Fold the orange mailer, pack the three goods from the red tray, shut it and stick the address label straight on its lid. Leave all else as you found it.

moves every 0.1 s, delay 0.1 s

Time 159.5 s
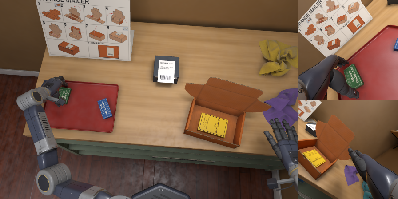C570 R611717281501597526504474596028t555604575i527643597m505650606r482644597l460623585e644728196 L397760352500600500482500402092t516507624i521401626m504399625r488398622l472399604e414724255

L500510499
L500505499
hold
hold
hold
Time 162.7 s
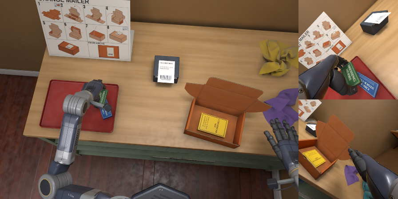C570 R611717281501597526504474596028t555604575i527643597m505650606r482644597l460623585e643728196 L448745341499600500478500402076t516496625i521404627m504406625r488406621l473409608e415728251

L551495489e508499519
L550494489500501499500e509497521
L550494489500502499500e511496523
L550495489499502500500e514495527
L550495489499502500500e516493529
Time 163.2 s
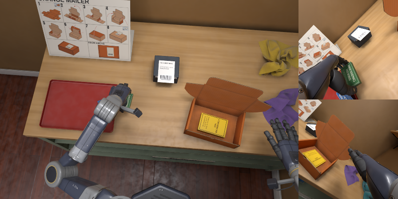C570 R611717281501597526504474596028t555604575i527643597m505650606r482644597l460623585e644728196 L477743336500600500476500403076t514496625i521403627m504406626r487406622l473409608e420727261

L550494489e520492531
L550494489500501500500e522492531
L550495489500502500500t500478499r500504500e527491532
L551495489e532491532
L550495489501501499500e533490529
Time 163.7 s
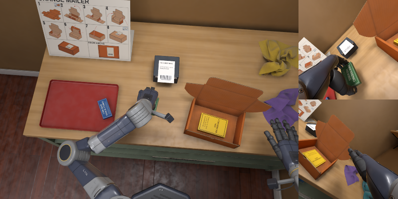C570 R611717281501597526504474596028t555604575i527643597m505650606r482644597l460623585e644728196 L505740330499600499473499404076t514495625i521403627m504406626r487406622l473409608e431722279

L550495489501501500500
L550495488500502500500
L550495488
L549497488e544489519
L549499488e545488516
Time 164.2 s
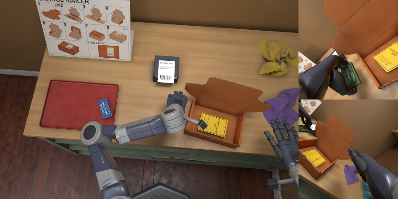C570 R611717281501597526504474596028t555604575i527643597m505650606r482644597l460623585e643728196 L533738324500600500471500404076t515495625i521403627m504406626r487406622l473408608e453717294

L549500487e545491512
L549501487
L549502487
L547503487
L536509490e533498498
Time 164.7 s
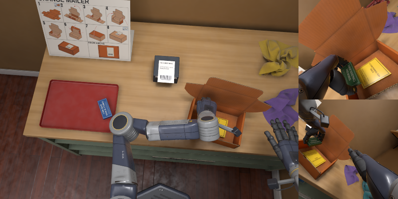C570 R612717281501596526504474596028t555604575i527643597m505650606r482644597l460623585e644728196 L561738318499600500471499404076t515495625i521403627m504406626r487406622l473408608e479712299

L523518494e519503497
L510526497
L501531499
L498528500
L498523499
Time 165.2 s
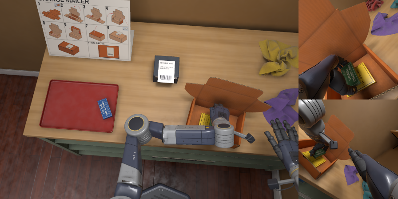C570 R612717281501596526504474596028t555604575i527643597m505650606r482644597l460623585e644728196 L573750315499600500471500404076t515495625i521403627m504406626r487406622l473408608e489716298

L499518499
L499513499
L499507500e499501500
hold
Lt500478499r501505501
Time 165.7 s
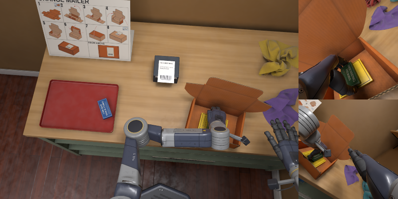C570 R612717281501596526504474596028t555604575i527643597m505650606r482644597l460623585e644728196 L574758315500600500470500404076t515496625i521403627m504406625r487406622l473407608e488721296

hold
Lt500484500i500503501m500507500r500504500l500499500
Lt500494500i500501500m500502500r500501500
Lt500501500i500499500m500499500r500499500
Lt500502500i500498500m500498500r500497500l500498499
Lt500502500m500496500r500496500l500497499
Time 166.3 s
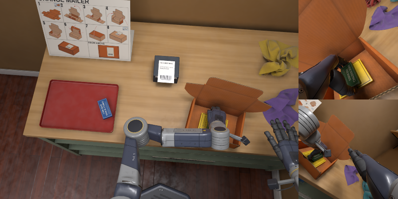C570 R612717281501596526504474596028t555604575i527643597m505650606r482644597l460623585e644728196 L574758315500600500470500404078t515498624i521403627m504406625r487406622l473407608e488721296

Lt500503500m500495500r500495500l500496498
Lt500509500i500496499m500495500r500494500l500493497
Lt501510500i500495499
Lt501507499i500495499m500498500l499495498
Lt500502500
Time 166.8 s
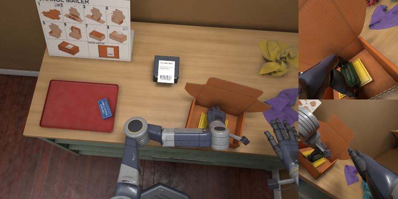C570 R612717281501596526504474596028t555604575i527643597m505650606r482644597l460623585e644728196 L573759315500600500470500404093t515507624i521398625m504399626r487398622l473401605e488721296

L499497499i500501500
L499482499
L498467499
L498461499e504480505
L495463499e501480505
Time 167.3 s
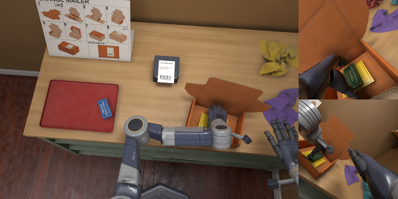C570 R612717281501596526504474596028t555604575i527643597m505650606r482644597l460623585e644728196 L573752315500600500471500404095t515509624i521398625m504398626r487397622l472399604e488718297

L482472503e489489504
L466483507e471495504
L455490511
L450494512
L449495511
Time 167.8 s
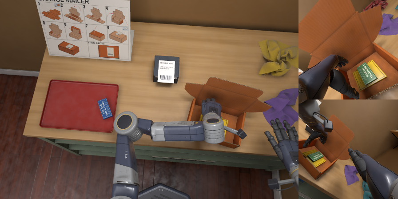C570 R612717281501596526504474596028t555604575i527643597m505650606r482644597l460623585e644728196 L560739318500600500470500404096t515509624i521398625m504398626r487397622l472399604e478712299

L449496511500502500500e452507490
L449497510500504500500e450506486
L448499509500507501500e450509481
L448502507500511501500e449514474
L448503506499514500500e453514469
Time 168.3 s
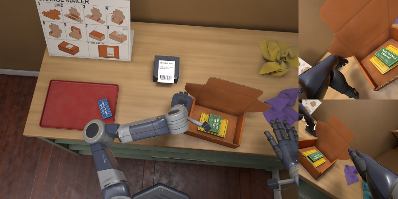C570 R612717281501596526504474596028t555604575i527643597m505650606r482644597l460623585e643728196 L532737324500600500464500407096t515509624i521398625m504398626r487397622l472399604e450717292

L448503506499515500500e456514465
L448504506500515500500e463513464
L448504505500515500500e469513464
L448504506500515500500e476511467
L448504506500516500500e481508471
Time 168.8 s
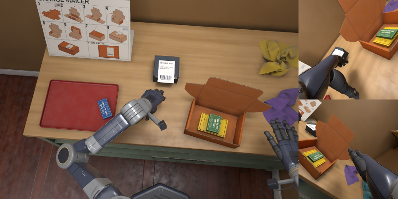C570 R611717281501596526504474596028t555604575i527643597m505650606r482644597l460623585e643728196 L503739328500600500440500420096t515509624i521398625m504398626r487397622l472399604e427725273

L448504506500516500500e485505475
L448504505500515501500e488502480
L449504505500515501500e491499486
L449504505500516501500e493497491
L448503506501516500500e494493495
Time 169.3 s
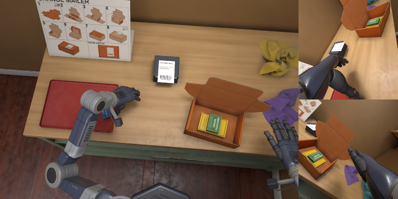C570 R611717281501596526504474596028t555604575i527643597m505650606r482644597l460623585e643728196 L474742331500600499419500441096t515509624i521398625m504398626r487397622l472399604e419728259

L448504506500515500500
L452503505500514501500
L472502502500509501500
L492500500
L500499499
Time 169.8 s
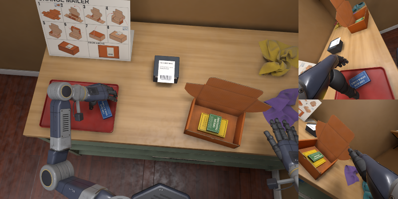C570 R611717281501596526504474596028t555604575i527643597m505650606r482644597l460623585e643728196 L449744334501600500407500464096t515509624i521398625m504398626r487397622l472399604e417724259

hold
L500502499t500495500i500505500m500503499r500503500l500501501
L498519500t500487500i500513500m500511499r500511500l500507504
L497534501t500487500i500512500m500512500r500511500l500509504e504515494
L497535500t500488500i500511500m500513501r500511500l500510504e503514493
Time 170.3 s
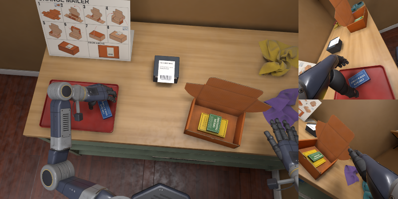C570 R611717281501596526504474596028t555604575i527643597m505650606r482644597l460623585e643728196 L449747334500600499407500464084t515503624i521405626m504403625r487402622l472401605e417725258

L496528498t500492500i500504500m500504500r500508500l500508502
L496518497t500496500i500502500m500502500r500502500
L496510497t500494500i500503500m500502500r500503500
L496508497t501485499i500508500m500505500
L497508498t500501500i500501500m500502500
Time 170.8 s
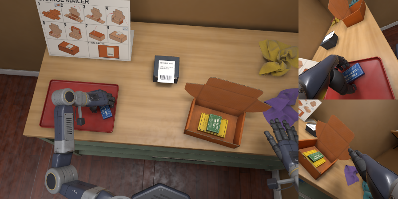C570 R611717281501597526504474596028t555604575i527643597m505650606r482644597l460623585e644728196 L446761334500600499407500464060t515490624i521415625m504414625r487413622l472413609e418731255

L498505498i500498500
hold
hold
L501499499
hold
hold
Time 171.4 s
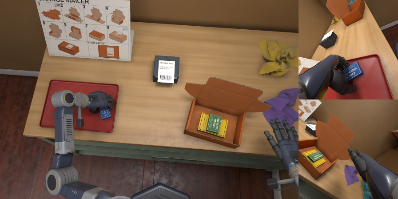C570 R611717281501597526504474596028t555604575i527643597m505650606r482644597l460623585e644728196 L445764334500600499407500464059t515490624i521416625m504416625r487415622l472413609e419732254

Lt500495500i500505500m500505500r500505500l500506500
hold
Lt500495500i500505500m500505500r500505500l500505500
Lt500496500i500505500m500505500r500505500l500505500
Lt500496500i500505500m500505500r500505500l500506500
Lt500496500i500505500m500505500r500506500l500505500
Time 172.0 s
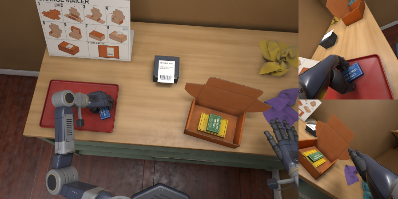C570 R611717281501597526504474596028t555604575i527643597m505650606r482644597l460623585e644728196 L446764334500600499407500464048t515485624i521422626m504422625r487422622l472421609e419732254

Lt500496500i500505500m500505500r500506500l500505500
Lt500500499i500501500m500501500r500506500
Lt500491499i500504499m500501499r500502499
Lt501482497i500507499m500503499r500502499
Lt501476495i500510498m500505498r500503499
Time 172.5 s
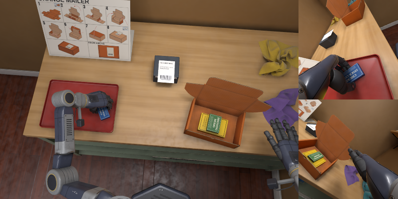C570 R611717281501597526504474596028t555604575i527643597m505650606r482644597l460623585e644728196 L446764334500600499407500464042t515484624i521427625m504426625r487428622l472428609e419732254

Lr501503499
L500492499t500478495i499513497m500507498l500503500
L500478499
L503469499
L507469498501498500500r500502500e495487504
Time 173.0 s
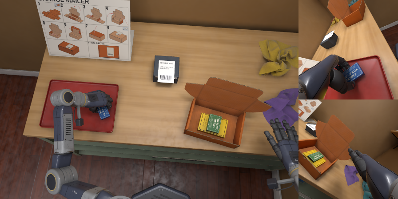C570 R611717281501597526504474596028t555604575i527643597m505650606r482644597l460623585e644728196 L445760334500600499407500464040t516481624i521426625m503427625r488427621l472430609e418731255

L519475497500495500500e497493501
L535484495500490500500e501502500
L546490494500487500500e504508499
L550491493500486500500e505508502
L552491493500485500500e506505507
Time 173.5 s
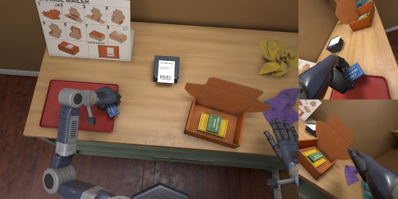C570 R611717281501597526504474596028t555604575i527643597m505650606r482644597l460623585e643728196 L460748332500600500413499451040t516481624i520427625m503427625r487427622l472431609e418729256

L552492493500485500500e507502511
L552492493500485499500e509500516
L552492493500485499500e511497521
L551492493500486500500e514493527
L551492493500486500500e519491532
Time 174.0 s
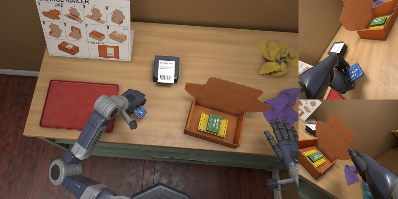C570 R611717281501597526504474596028t555604575i527643597m505650606r482644597l460623585e643728196 L489744329500600500430499429040t516481624i520427625m503427625r487427622l472431609e422729263

L551492493501485500500e524489535
L551492493501485499500e530487537
L551492493500485499500t499478495r500503499e536486538
L552492493500485499500e544484538
L551493493500486500500e549483535
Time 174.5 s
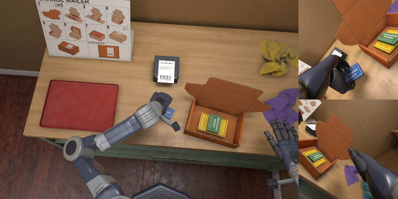C570 R611717281501597526504474596028t555604575i527643597m505650606r482644597l460623585e644728196 L517740326500600500452500412040t515481624i520427625m503427625r487427622l472431609e437723283

L551494492500488500500e550485529
L551496490500492499500e552487522
L550498488500496500500e550490516
L549500487501498500500e550492511
L550501487e548492507
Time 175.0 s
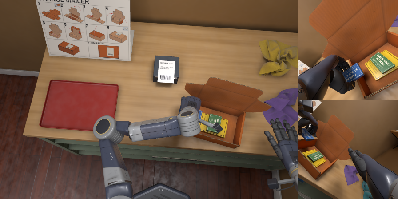C570 R612717281501597526504474596028t555604575i527643597m505650606r482644597l460623585e643728196 L546738321499600499470499405040t515481624i520427625m503427625r487427621l472431609e465715297

L548503487e546493503
L544505488e544496499
L534511491e531501497
L518522495e514509496
L505527498e502515496
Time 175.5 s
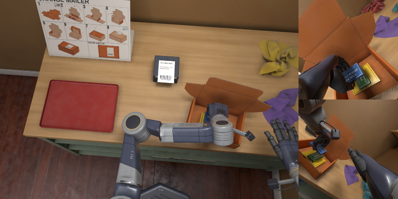C570 R612717281501596526504474596028t555604575i527643597m505650606r482644597l460623585e644728196 L572741315499600500470500404040t515481624i520427625m503427625r487427621l472431609e489712299

L499525499e497514497
L498520500e496510498
L499516499
L499511499
hold
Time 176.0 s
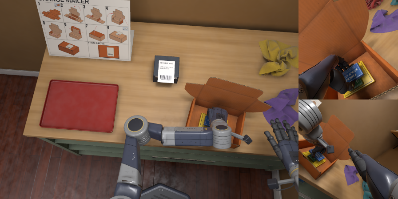C570 R612717281501596526504474596028t555604575i527643597m505650606r482644597l460623585e644728196 L573754315500600500470500405040t515481624i520427625m503427625r487427621l472431609e488719297

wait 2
Lt500483497i501509499m501505500r500502500
Lt500494500i500503500m500502500r500501500
Lt500501500i500499500m500499500r500499500l500499500
Lt500502500i499498500m500498500r500498500l500497500
Lt500503500i500497500m500497500r500496500l500496500
Lt500504500i500496500m500496500r500496500l500495500
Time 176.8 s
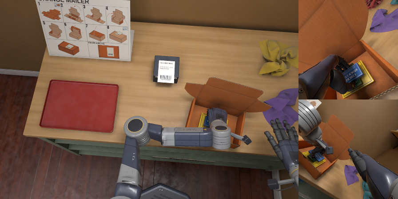C570 R612717281501596526504474596028t555604575i527643597m505650606r482644597l460623585e644728196 L574755315500600500470500405043t515483624i520425625m504425625r487425622l472429609e488719297

Lt500505500i500493500m500494500r500495500l501491500
Lt500505500i500493500m500494500l501492500
Lt500505500i501494500m501495500l500494500
Lm501496500l500496500
L498499499t501504500
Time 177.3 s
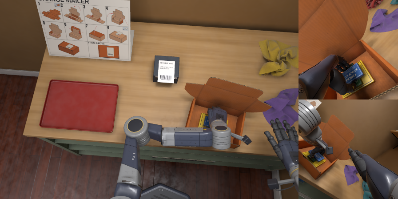C570 R612717281501596526504474596028t555604575i527643597m505650606r482644597l460623585e644728196 L574755315500600500470500405054t515487624i521418625m504418625r487419622l472418609e488719297

L498485499
L498470499499500500500t501500500i500501500m499500500
L494464499499500499500t500498500i500502500m500503500
L487466501498500496500m500503500e488486505
L472473504495500492500i500502500
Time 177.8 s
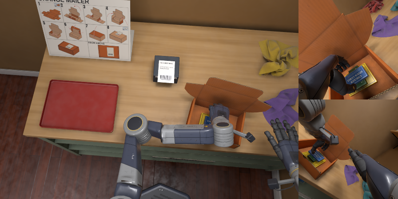C570 R612717281501596526504474596028t555604575i527643597m505650606r482644597l460623585e644728196 L572743315501600499470500405056t516489624i521418625m504418625r487419622l472416609e489715298

L459480507492499488500
L452483508491499486500
L451484508492499485500e447520487
L455487508493499485500
L459489508494498484500
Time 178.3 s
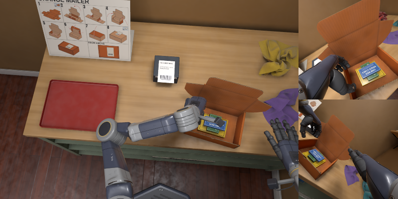C570 R611717281501596526504474596028t555604575i527643597m505650606r482644597l460623585e644728196 L550732318526595486471494405054t515488624i521419625m504419625r487419622l472416609e464721296

L464491509496496484500
R498497501 L467493510498495484500
R487483509498501500500 L469495510499495484500e477527471
R476468518497502500500 L469495511499495484500e481525470
R471461523498503500500 L470496512499495484500e488525470
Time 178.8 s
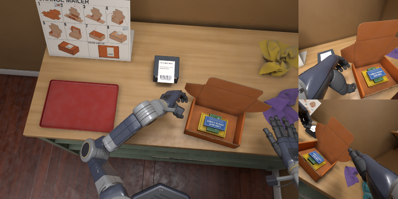C570 R608712284501597524505476597028t555604575i527643597m505650606r482644597l460623585e645723200 L532727324555582484477497403054t515488624i521419625m504419625r487419622l472416609e446736281

R470462523498503500500 L473496513499494484500e494524473
R470470525498503500500 L482495517499494484500e500520480
R469479529498503500500 L492496522499494484500e506515488
R468491534498503500500 L501497527498494484500
R467500537499503500500e475483536 L508497531498493484500
